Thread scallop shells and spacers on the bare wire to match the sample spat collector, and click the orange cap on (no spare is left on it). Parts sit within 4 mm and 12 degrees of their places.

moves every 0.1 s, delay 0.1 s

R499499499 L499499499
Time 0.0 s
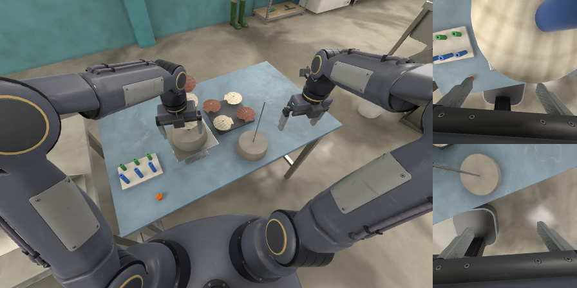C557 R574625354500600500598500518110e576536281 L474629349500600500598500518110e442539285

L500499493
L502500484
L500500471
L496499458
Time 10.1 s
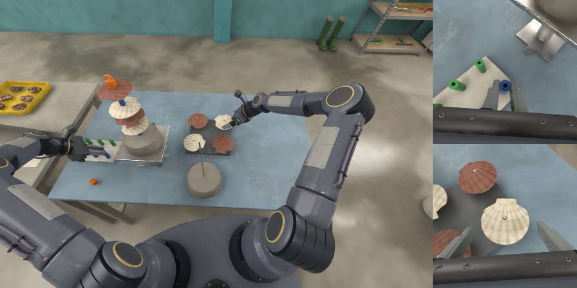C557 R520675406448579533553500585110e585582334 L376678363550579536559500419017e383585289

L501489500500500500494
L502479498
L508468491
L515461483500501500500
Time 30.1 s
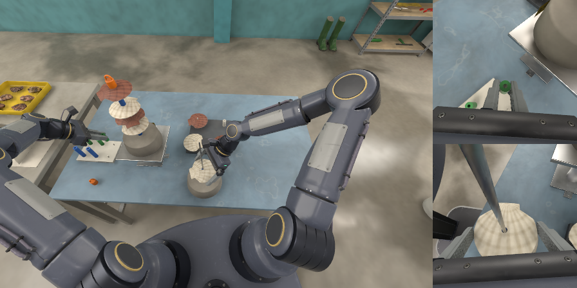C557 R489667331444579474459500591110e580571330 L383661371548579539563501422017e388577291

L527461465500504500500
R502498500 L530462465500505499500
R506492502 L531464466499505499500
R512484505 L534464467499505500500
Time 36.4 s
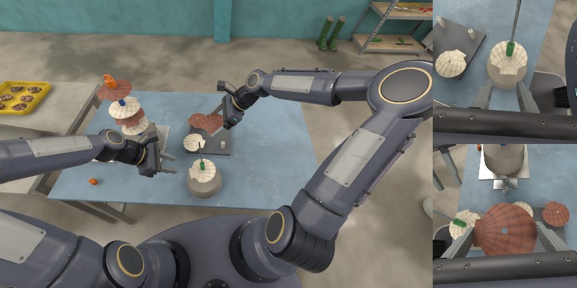C557 R500633363439579498497500600102e585555313 L464648328560579516526501403040e403547270

R492461478500490501500 L443506500500490500500
R492463475500490501500 L444506502500489500500
R491466472500489500500 L445506504500489501500
R490470469500488500500 L446505506500489501500
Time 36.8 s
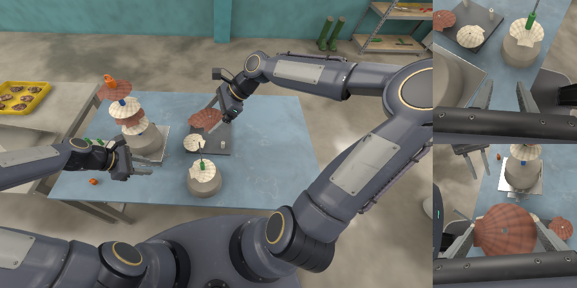C557 R496617354439579490483500599102e584549306 L441650328557578524539500408040e399547261

R489473465500488500500 L445505508500489500500
R489480461500488500500 L444506511500489500500
R489487459500488500500 L445506513500488500500
R491494466499490500500 L446506515500488501500
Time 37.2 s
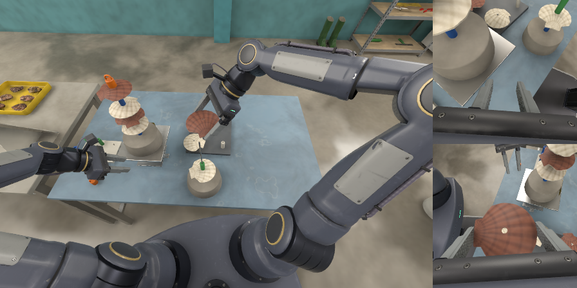C557 R492607340442579480467499594102e583545300 L418653333553578533553500415040e395550259

R494499474499493500500 L447506517500487501500
R497501486 L448506519500487500500
L448506520500487500500
L448507522500487500500
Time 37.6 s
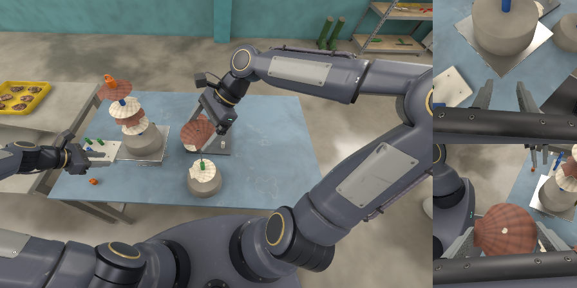C557 R489607331444579475459500591102e582544298 L396655340546578542568500426040e390556261

L450507523500487501500e488518516
L451508525500486501500e489519518
L451508527501486501500e489522519
L452510527501486500500
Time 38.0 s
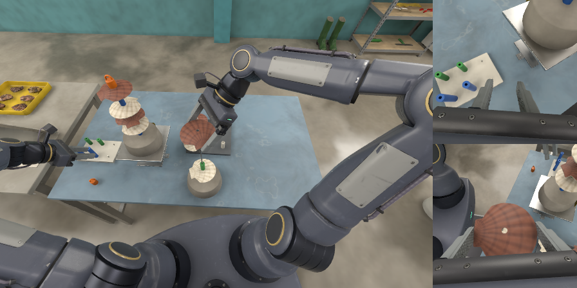C557 R489607331444579475459500591102e582544298 L374659351537579549580500440040e384564267

L453511528500486500500
L454513530500486500500
L457516532501486501500
L463520533501487501500
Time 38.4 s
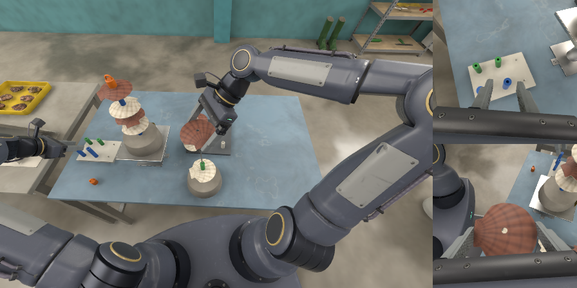C557 R489607331444579475459500591102e582544298 L355664363527579555590499457040e380575275

L470522532500489501500
L483521526500493500500
L494516517501496500500
L500509509
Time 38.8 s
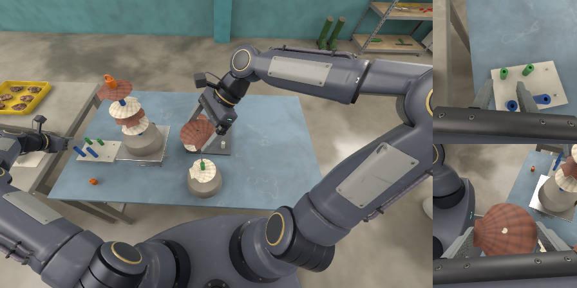C557 R489607331444579475459500591102e582544297 L345673374520579558595499469040e379590286

L501502503500499501500
hold
hold
hold
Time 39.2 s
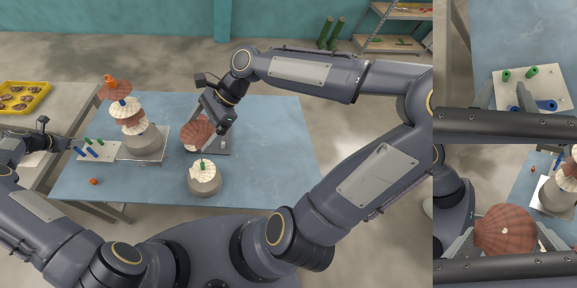C557 R489607331444579475459500591102e582544298 L344675376519579559595500470040e379593288

hold
L502498500
hold
L502498500
L502498499
hold
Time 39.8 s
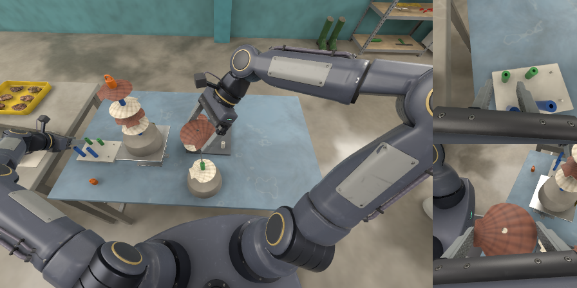C557 R489607331444579475459500591102e582544298 L345675376519579559595500470040e379593288

hold
R502508499 L503505504
R502518500 L505512508
R502527500 L506518512
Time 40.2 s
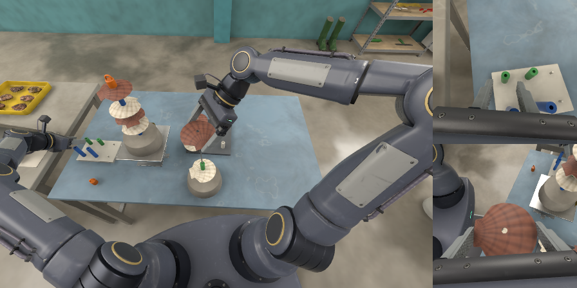C557 R489609331444579475459500591102e582544298 L345676377519579559595500470040e379593288

R502529500 L505518513
R502525499 L505516512
R501520499 L504511509501500500473
R501517500501500500500 L503505504
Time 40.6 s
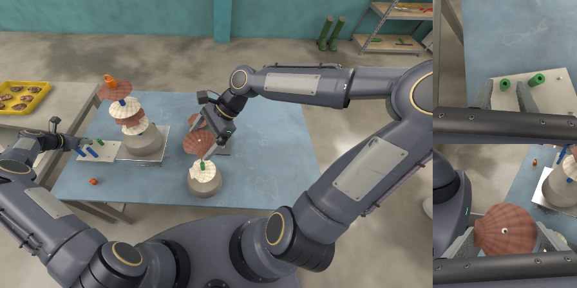C557 R489620331444579475459500591102e583547303 L347683382519579559595500470040e380601293

R501519499 L501501501
R501526499
R501536499
R501543499
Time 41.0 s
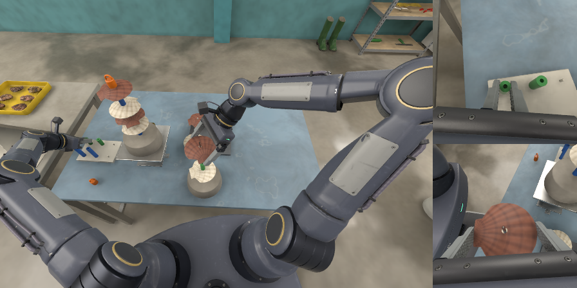C557 R489630331444579475459500591102e583549307 L347684383519578559595500470017e380603294

R501544499
R501544499 L501499499500500500494
R502541499 L501497499
R501531500 L501490499
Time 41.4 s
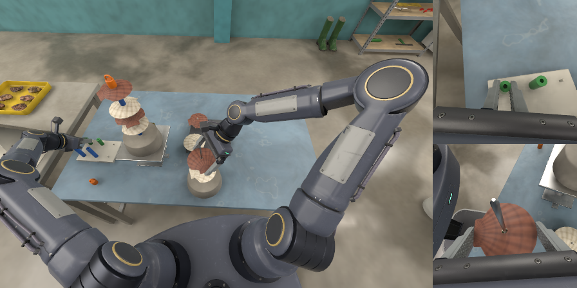C557 R489648331444579475459500591102e582557318 L347684383519578559595500470016e380603294

R501520500500500500510 L502479499
R501510499 L505465496
L509455491500501500500
L516451485500503500500
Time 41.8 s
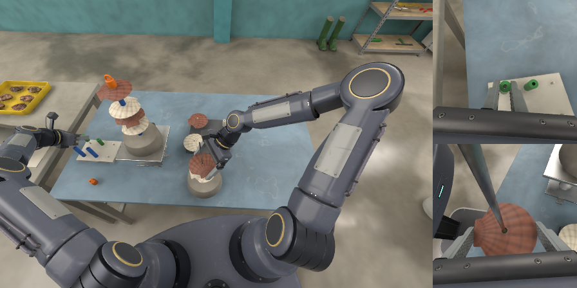C557 R489656331444579475459500591105e581563323 L348675382519578559595500470016e381596292

L523453479500505500500
L529456475500506500500
R502498500 L532458473499506500500
R506492502 L534460472499506500500
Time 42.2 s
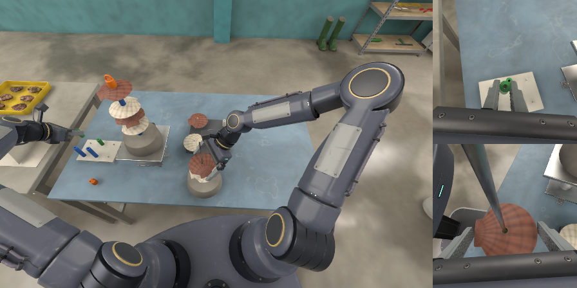C557 R489656331444579475459500591110e581563324 L358656374522578558593500464016e383577283

R511485505 L535461471500507500500
R517477512501501500500 L536464471500507500500
R519474521500502500500 L537465471500508499500
R516480536500505500500 L540466472500508499500
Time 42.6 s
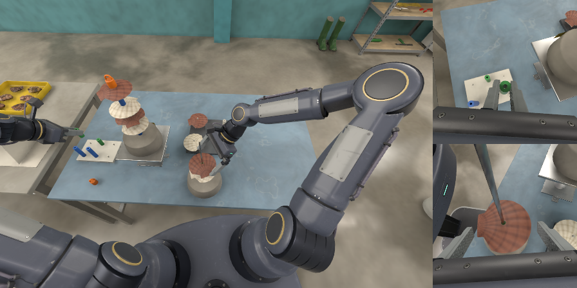C557 R494649335444579476460499592110e584560319 L372641362527579556590501456016e390560271

R509492548500508500500 L539468473500509500500
R504503554500509501500 L542468474500509500500
R501511554500509501500 L543469474500510500500
R496520550500510500500 L545470475499510499500
